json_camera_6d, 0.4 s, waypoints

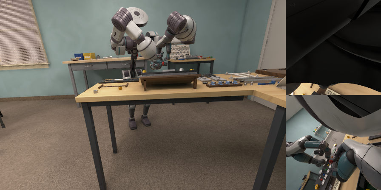R 142 -208 901, 47 29 -83, -87 27 -40, 0, tips 24 44 133, 27 69 135, 9 56 78. L 138 -240 894, 1 92 39, 59 31 -75, 11, tips 24 -36 133, 26 -81 135, 9 -54 93. Base. Camera 969, -5 -95 -31
{"right": {"position": [0.142, -0.208, 0.901], "rotation": [-0.109, -0.918, -0.382, -0.874, 0.271, -0.403], "gripper": 0.000, "thumb": [0.024, 0.044, 0.133], "index": [0.027, 0.069, 0.135], "middle": [0.009, 0.056, 0.078]}, "left": {"position": [0.138, -0.240, 0.894], "rotation": [0.809, -0.236, 0.538, 0.587, 0.305, -0.750], "gripper": 0.011, "thumb": [0.024, -0.036, 0.133], "index": [0.026, -0.081, 0.135], "middle": [0.009, -0.054, 0.093]}, "base": [0.000, 0.000, 0.000]}

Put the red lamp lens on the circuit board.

{"right": {"position": [0.142, -0.208, 0.901], "rotation": [-0.109, -0.918, -0.382, -0.875, 0.271, -0.402], "gripper": 0.000, "thumb": [0.025, 0.047, 0.132], "index": [0.028, 0.066, 0.134], "middle": [0.009, 0.056, 0.078]}, "left": {"position": [0.139, -0.226, 0.900], "rotation": [0.809, -0.243, 0.535, 0.588, 0.325, -0.741], "gripper": 0.011, "thumb": [0.025, -0.036, 0.133], "index": [0.026, -0.081, 0.135], "middle": [0.009, -0.054, 0.092]}, "base": [0.000, 0.000, 0.000]}
